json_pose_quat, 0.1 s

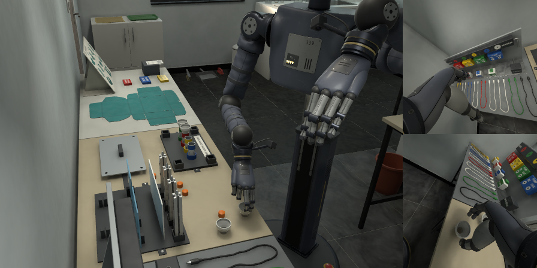R 417 37 862, 0 0 -100, 70 72 0, 61, tips 15 9 124, 24 85 125, 7 85 125, -10 40 66, -21 39 59. L 599 330 1325, 0 0 -100, -100 0 0, 96, tips 15 12 123, 21 -106 124, 4 -106 125, -13 -107 122, -28 -104 102. Base. Camera 1202 595 1638, -63 -62 -48, -70 71 1
{"right": {"position": [0.417, 0.037, 0.862], "rotation": [0.000, -0.377, -0.926, 0.002], "gripper": 0.061, "thumb": [0.015, 0.009, 0.124], "index": [0.024, 0.085, 0.125], "middle": [0.007, 0.085, 0.125], "ring": [-0.010, 0.040, 0.066], "little": [-0.021, 0.039, 0.059]}, "left": {"position": [0.599, 0.330, 1.325], "rotation": [0.000, 0.708, -0.707, 0.000], "gripper": 0.096, "thumb": [0.015, 0.012, 0.123], "index": [0.021, -0.106, 0.124], "middle": [0.004, -0.106, 0.125], "ring": [-0.013, -0.107, 0.122], "little": [-0.028, -0.104, 0.102]}, "base": [0.000, 0.000, 0.000]}

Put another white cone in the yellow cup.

{"right": {"position": [0.416, 0.036, 0.859], "rotation": [0.001, -0.377, -0.926, 0.001], "index": [0.024, 0.084, 0.125], "ring": [-0.010, 0.040, 0.065]}}
